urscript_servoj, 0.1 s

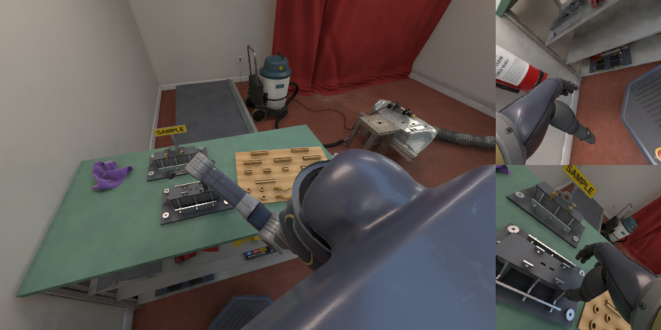R joints 24 23 -33 89 -12 -80 39, 549 -254 992, 0 -2 -100, 86 -51 1, 68, tips 15 5 124, 24 88 125, 7 88 126, -10 41 66, -21 39 60. L joints -26 -31 8 37 17 30 4, 92 271 616, 0 0 -100, -100 0 0, 96, tips 15 12 123, 21 -106 124, 4 -106 125, -13 -107 122, -28 -104 102. Torso joints 745. Base. Head -45 48. Camera 88 -55 1605, 47 -47 -74, -70 -71 0
servoj([0.4210, 0.4091, -0.5709, 1.5584, -0.2008, -1.4019, 0.6744]) # right
rq_move(74) # right
set_thumb([0.015, 0.005, 0.124]) # right
set_index([0.024, 0.088, 0.125]) # right
set_middle([0.007, 0.088, 0.126]) # right
set_ring([-0.010, 0.041, 0.066]) # right
set_little([-0.021, 0.039, 0.060]) # right
servoj([-0.4569, -0.5452, 0.1339, 0.6397, 0.2914, 0.5312, 0.0658]) # left
rq_move(0) # left
set_thumb([0.015, 0.012, 0.123]) # left
set_index([0.021, -0.106, 0.124]) # left
set_middle([0.004, -0.106, 0.125]) # left
set_ring([-0.013, -0.107, 0.122]) # left
set_little([-0.028, -0.104, 0.102]) # left
set_torso([0.745])
set_base([0.000, 0.000, 0.0000])
set_head([-0.7808, 0.8364])

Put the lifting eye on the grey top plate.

servoj([0.4681, 0.3782, -0.5579, 1.5902, -0.1924, -1.3874, 0.6188]) # right
rq_move(98) # right
set_thumb([0.015, 0.012, 0.124]) # right
set_index([0.024, 0.081, 0.125]) # right
set_middle([0.007, 0.080, 0.126]) # right
set_ring([-0.010, 0.041, 0.065]) # right
servoj([-0.4555, -0.5457, 0.1332, 0.6405, 0.2914, 0.5314, 0.0649]) # left
set_base([0.000, 0.000, -0.0001])
